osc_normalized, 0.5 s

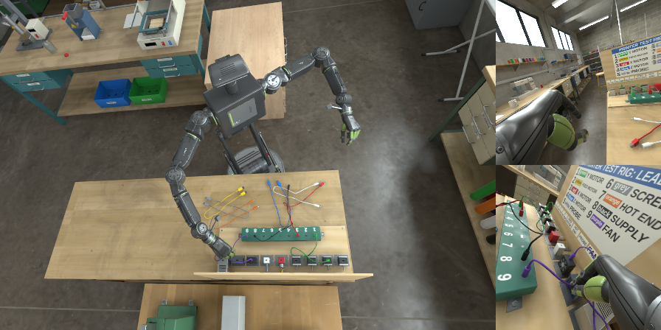R 647 -414 88, 20 17 -96, 93 29 25, 0, tips 15 43 125, 24 49 125, 6 49 126, -10 40 61, -21 40 54. L 502 383 228, 43 -45 -78, -88 0 -48, 13, tips 15 -27 124, 15 -66 125, 7 -43 74, -10 -40 66, -22 -39 59. Base. Camera 966 -262 1492, -45 10 -89, 49 86 -15

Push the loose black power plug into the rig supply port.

[-0.180, 0.009, 0.022, 0.000, 0.000, 0.000, 1.00, 0.000, 0.000, 0.000, 0.000, 0.000, 0.000, 0.000, 0.000, 0.000, 0.001, 0.000, -0.016, -0.006, 0.004, -0.016, 0.000, 0.000, 0.000, 0.000, 0.000, 0.000, 0.74, 0.000, 0.000, 0.000, 0.000, 0.000, 0.000, 0.000, 0.000, 0.000, 0.000, 0.000, 0.000, 0.000, 0.000, 0.000, 0.000, 0.000, 0.000]
